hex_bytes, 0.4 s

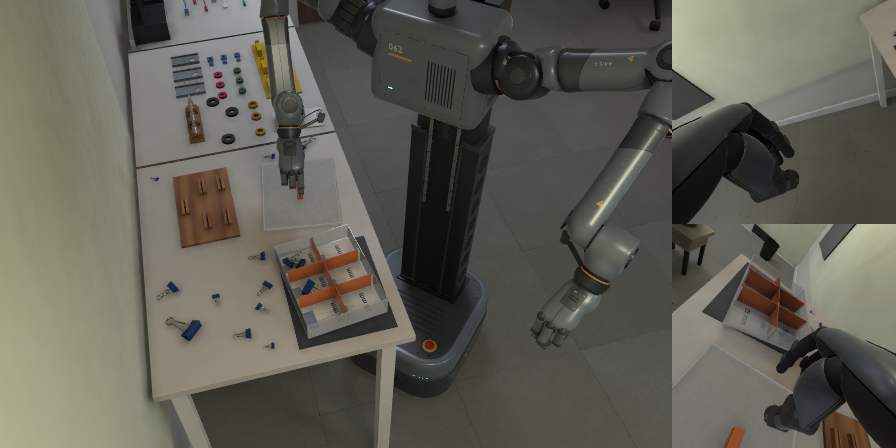R -141 1273 1302, -2 100 0, 2 0 -100, 26, tips 16 17 124, 26 76 125, 6 44 74, -13 41 67. L 390 1122 714, 0 100 2, 75 -1 66, 15, tips 17 -31 123, 25 -63 125, 6 -63 125, -13 -41 67. Base. Camera 1383, -2 74 67, 100 3 0

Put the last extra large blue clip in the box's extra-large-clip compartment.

7D861680080C8556E8B8C800800800800800800800800800800800800800800800800800800D74800800800800800800800800800800800800800800800
